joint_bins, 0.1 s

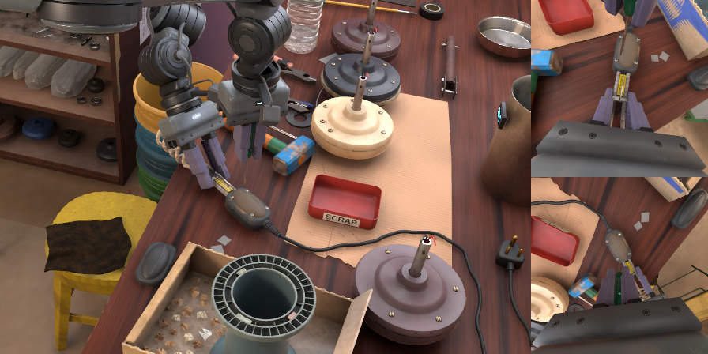R joints 93 -7 -111 69 -71 11 40, 492 72 120, 0 0 -100, -79 -61 0, 13. L joints 63 49 -111 117 -8 -43 -95, 432 100 21, 54 -36 -77, -56 -83 0, 25. Torso joints 489. Camera 642 -720 782, -11 74 -66, 97 23 9

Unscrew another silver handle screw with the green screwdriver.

125 127 130 124 126 126 166 1 127 127 128 127 129 128 127 1 130
